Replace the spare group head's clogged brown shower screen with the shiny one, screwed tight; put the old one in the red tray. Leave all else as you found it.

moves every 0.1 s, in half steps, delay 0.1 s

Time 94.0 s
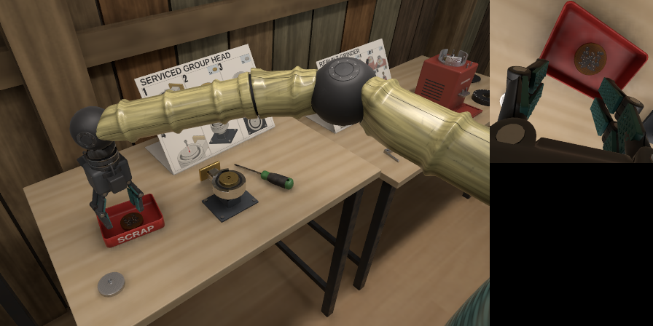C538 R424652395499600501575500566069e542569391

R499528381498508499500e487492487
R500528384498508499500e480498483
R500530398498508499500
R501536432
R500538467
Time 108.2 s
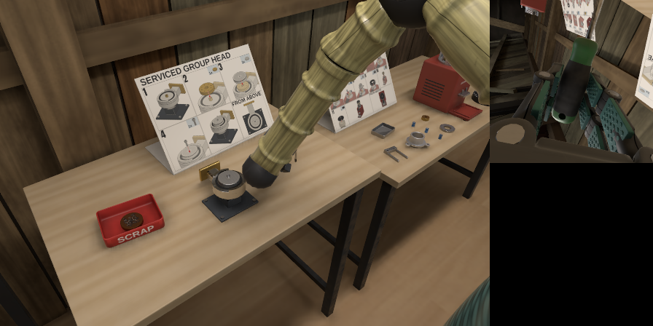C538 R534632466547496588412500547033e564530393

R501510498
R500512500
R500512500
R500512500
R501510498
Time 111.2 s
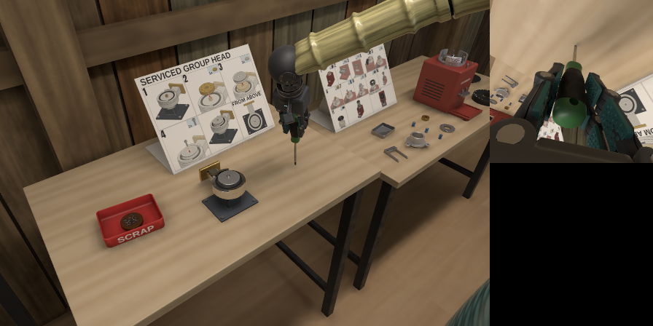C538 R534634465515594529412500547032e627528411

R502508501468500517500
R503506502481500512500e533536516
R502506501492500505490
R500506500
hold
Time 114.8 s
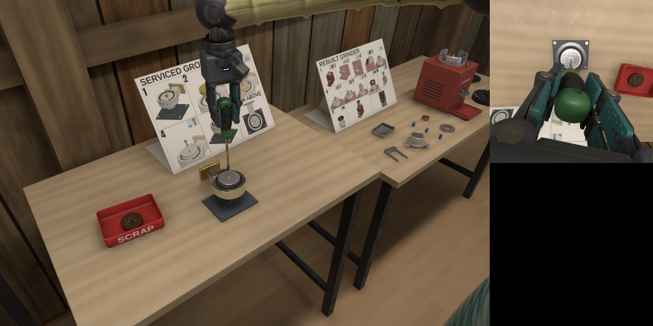C538 R487606431500600496403499476031e603530410

R500514500e499502502
R500516500
R500518500
hold
hold
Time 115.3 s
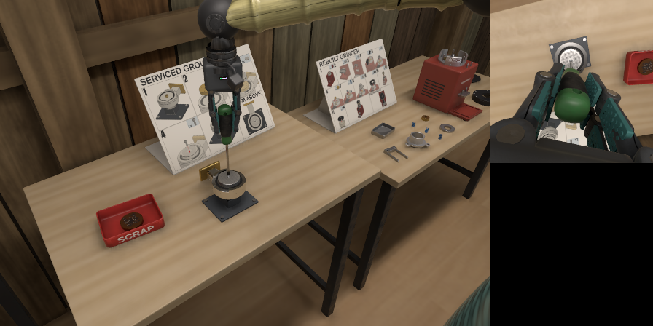C538 R487610432500600496401499486031e603531410

R501504498500546500500
R503504499500590500500e501470484
R504504498500604500500
R502504497501606498500e493460477
R502504497501606498500
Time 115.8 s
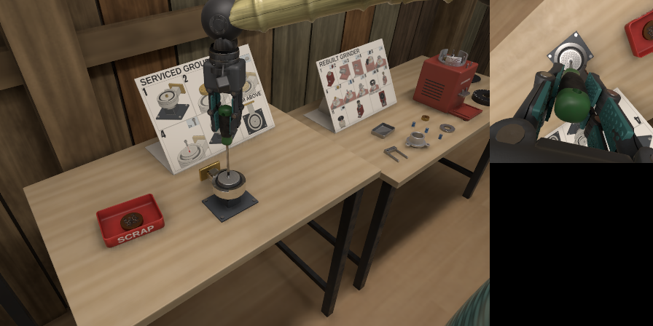C538 R488610431497600497412499548031e603523406

R501504498501606498500
R501504498501606498500e479456466
R502504497501606498500
R502504497501604498500
R500504496501604498500e462454455
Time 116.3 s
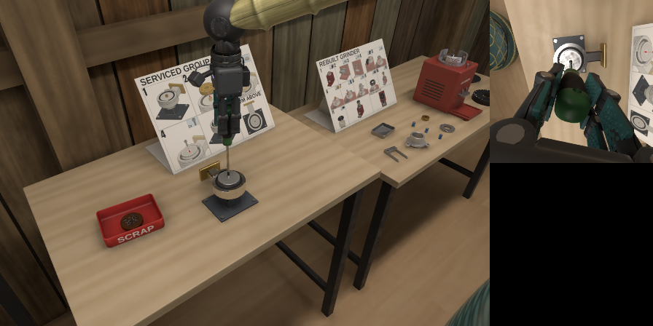C538 R488610431496600500496500600031e598510396

R498504496501606498500
R497504498499606497500e452460448
R497504498499606497500
R498504496502604497500e445466444
R498504496502606497500
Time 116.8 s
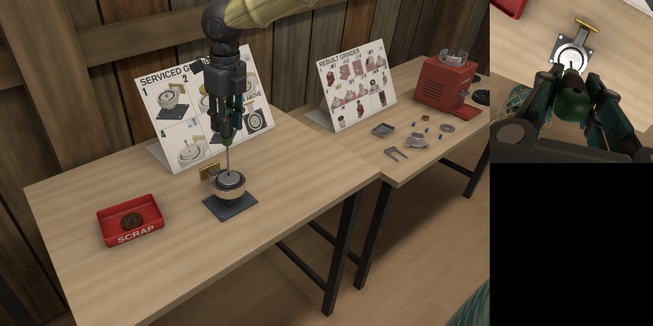C538 R488610430498600502583500556031e586499382

R497504498501606498500
R496504500499604497500e438482444
R496504500499604497500
R497504501501606498500e438490444
R497504501502606497500
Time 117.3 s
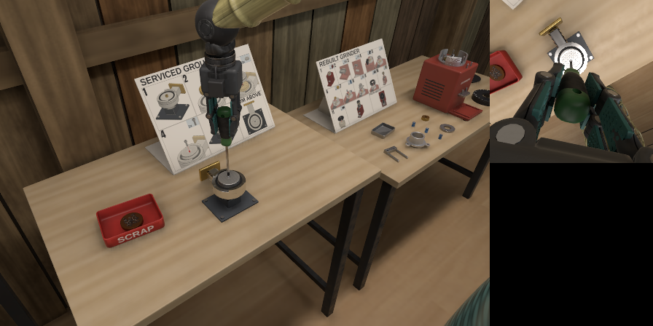C538 R487610430501600502591500459031e571494367

R497504501500598496500e452500460
R499504502499590497500e475506487
R501504503501588498500e491506499
R501504503500588500500e495506504
R501504503500586500500e497506505
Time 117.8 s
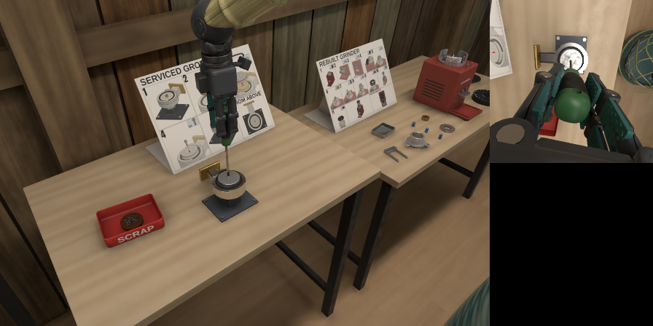C538 R486610430503600500523499403031e565494363

R499504502499588497500e494504501
R500502500501586498500e490502496
R500496500500556500500
R500486500500518500500
R499484497501464498500
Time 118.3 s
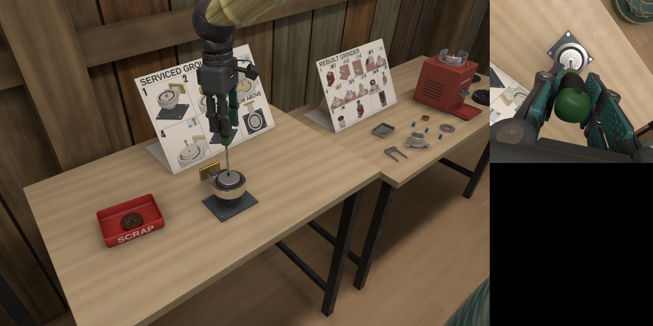C538 R486610431502600497457499410031e564494362

R499490494500416500500e539502536
R500494496498392499500e552508552
R503496499498388499500
R502494497497390501500e552512549
R500494493499388502500
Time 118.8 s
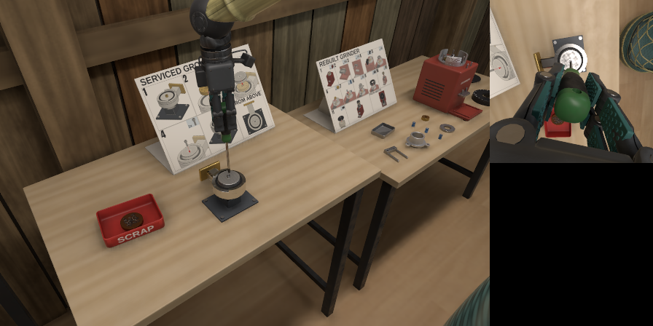C538 R487607430504600500540499409031e577496373

R502494497500388500500e552518549
R504496498500388500500
R504496500498388499500e550528553
R503494499498390499500
R503496499499390502500e549534550
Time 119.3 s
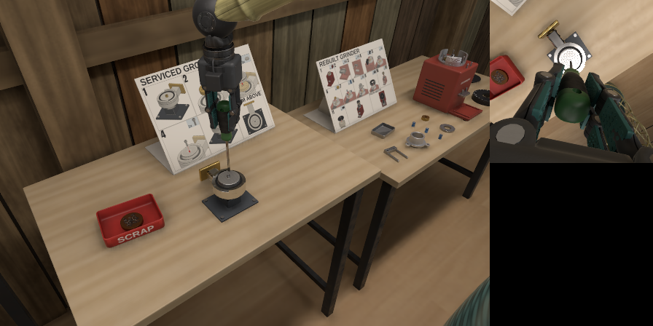C538 R487606430502600503600498493031e590502387

R503496499499388502500
R503496502500390500500e541542547
R503496502500394500500
R502496501498394499500e531544541
R502496501498394499500
